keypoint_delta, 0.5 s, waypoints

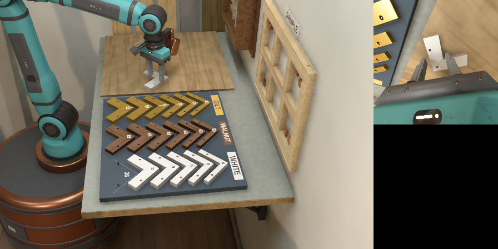R -113 897 1419, 0 100 0, -78 0 63, 46. Camera 946, 0 62 78, 100 0 0

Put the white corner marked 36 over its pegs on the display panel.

R501525500
